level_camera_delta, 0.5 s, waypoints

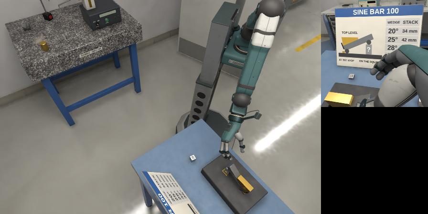R 328 830 385, 36 71 -60, -89 6 -45, 52, tips 15 13 124, 21 80 126, 4 81 125. Base. Camera 1047, 0 79 61, 100 0 0

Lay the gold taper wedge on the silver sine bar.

done
